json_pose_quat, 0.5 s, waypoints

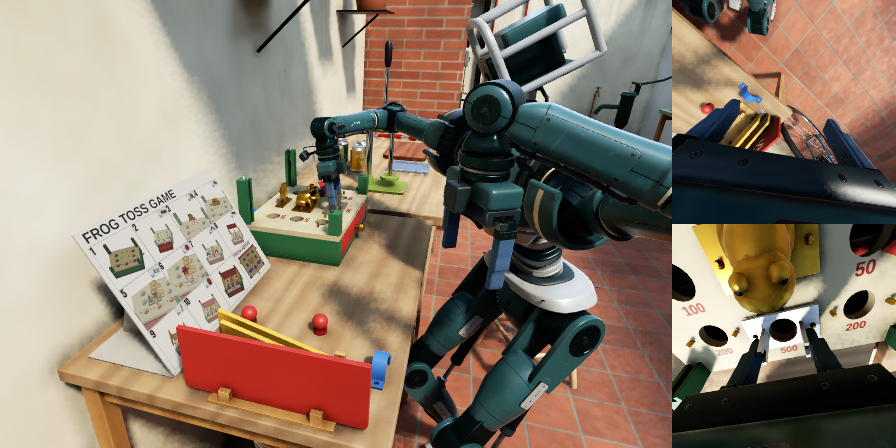R 346 -368 126, -15 8 -99, -49 -87 0, 56. L 319 314 280, 0 1 -100, 0 100 1, 110. Base. Camera 633 776 563, -22 -89 -40, -97 24 1
{"right": {"position": [0.346, -0.368, 0.126], "rotation": [0.022, -0.964, 0.252, 0.082], "gripper": 0.056}, "left": {"position": [0.319, 0.314, 0.280], "rotation": [0.002, 0.000, 1.000, 0.003], "gripper": 0.110}, "base": [0.000, 0.000, 0.000]}

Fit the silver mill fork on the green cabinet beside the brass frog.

{"right": {"position": [0.346, -0.369, 0.122], "rotation": [0.025, -0.963, 0.254, 0.082], "gripper": 0.046}}
